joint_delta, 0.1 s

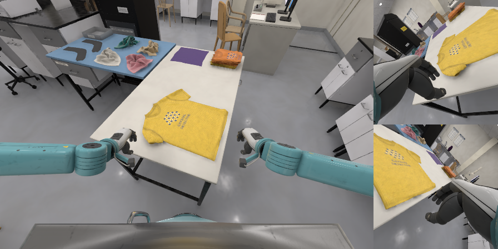R joints 38 61 -71 133 4 -70 80, 403 -228 943, 17 0 -98, 98 0 17, 37, tips 15 21 124, 21 72 125, 4 72 125. L joints 73 61 -111 133 4 -70 99, 402 227 942, 17 0 -99, -99 0 -17, 36, tips 15 -21 124, 21 -72 125, 4 -72 126. Torso joints 397. Base. Head 0 52. Camera 116 0 1447, 62 0 -79, 0 -100 0

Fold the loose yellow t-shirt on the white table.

R501499500497502501499499i500500500 L500498500498501500500499t500500500i500499500m500500500 B517558446 E500500
